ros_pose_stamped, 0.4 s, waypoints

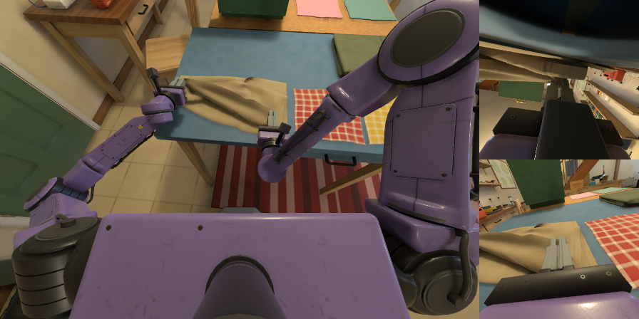R 478 -115 832, 99 -9 -11, -9 -100 0, 4. L 637 232 834, 96 -9 -28, 10 100 0, 10. Base. Head 0 66. Camera 110 0 1283, 41 0 -91, 0 -100 0
right_pose: {position: {x: 0.4784, y: -0.1151, z: 0.8317}, orientation: {x: 0.744, y: -0.034, z: 0.667, w: 0.031}}
right_gripper: {position: 0.0042}
left_pose: {position: {x: 0.6371, y: 0.2320, z: 0.8340}, orientation: {x: 0.038, y: 0.799, z: -0.030, w: 0.600}}
left_gripper: {position: 0.0101}
base: {forward: 0.0000, left: 0.0000, turn_left: 0.000}
head: {pan: -0.001, tilt: 1.153}

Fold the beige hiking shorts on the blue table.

right_pose: {position: {x: 0.4806, y: -0.1162, z: 0.8371}, orientation: {x: 0.745, y: -0.034, z: 0.665, w: 0.033}}
right_gripper: {position: 0.0014}
left_pose: {position: {x: 0.6380, y: 0.2320, z: 0.8378}, orientation: {x: 0.044, y: 0.799, z: -0.032, w: 0.599}}
left_gripper: {position: 0.0052}
base: {forward: 0.0001, left: 0.0000, turn_left: 0.000}
